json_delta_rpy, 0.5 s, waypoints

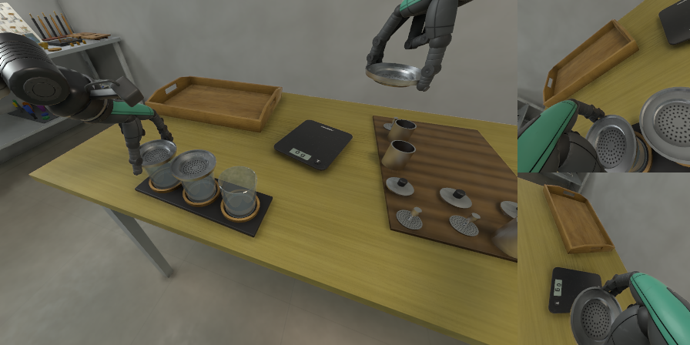R 597 -230 416, 0 0 -100, 94 34 0, 85, tips 15 -4 124, 24 97 125, 6 96 125, -10 43 56, -22 42 51. L 591 231 254, 0 -1 -100, -98 17 0, 96, tips 15 12 123, 23 -104 125, 6 -105 126, -10 -42 57, -22 -42 53. Base. Head 0 24. Camera 240 0 523, 72 0 -69, 0 -100 0

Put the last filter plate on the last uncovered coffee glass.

{"right": {"position": {"x": -7.6, "y": 25.7, "z": -12.8}, "grip": 0.73, "thumb": {"thumb_x": 2.0, "thumb_y": 15.0, "thumb_z": 1.0}, "index": {"index_x": -0.9, "index_y": -8.7, "index_z": 1.0}, "middle": {"middle_x": -1.0, "middle_y": -6.0, "middle_z": 0.0}, "ring": {"ring_x": -0.4, "ring_y": -0.4, "ring_z": -0.5}, "little": {"little_x": 0.7, "little_y": -0.8, "little_z": 0.8}}, "left": {"position": {"x": -0.4, "y": 0.0, "z": 16.2}, "thumb": {"thumb_x": 0.1, "thumb_y": 0.5, "thumb_z": 0.0}, "index": {"index_x": 0.2, "index_y": -1.6, "index_z": -0.5}, "middle": {"middle_x": -0.1, "middle_y": -0.6, "middle_z": -0.1}, "ring": {"ring_x": 0.0, "ring_y": 2.7, "ring_z": 6.6}, "little": {"little_x": 0.6, "little_y": 1.9, "little_z": 6.3}}, "base": {"forward": 0.1, "left": -0.2, "turn_left": 0.0}}
